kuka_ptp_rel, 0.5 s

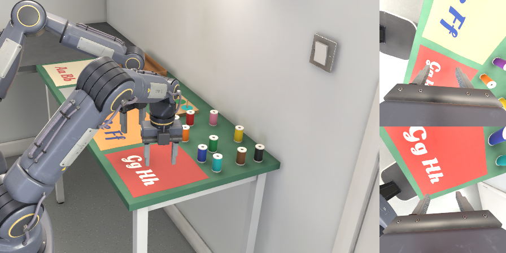R joints -11 38 12 86 -28 67 -34, 502 -89 875, -1 0 -100, 93 -37 -1, 65. L joints -7 39 12 82 -29 69 -46, 525 126 878, 0 0 -100, 97 25 0, 65. Torso joints 408. Base. Camera -90 -1065 1617, 50 72 -48, 83 -55 6

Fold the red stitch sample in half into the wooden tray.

R: PTP_REL {A1 2.49, A2 6.46, A3 1.82, A4 -5.53, A5 -2.98, A6 -0.23, A7 -13.86}
R: GRIP(62.1)
L: PTP_REL {A1 1.66, A2 6.18, A3 2.26, A4 -4.41, A5 -3.16, A6 -0.97, A7 -14.22}
L: GRIP(62.1)
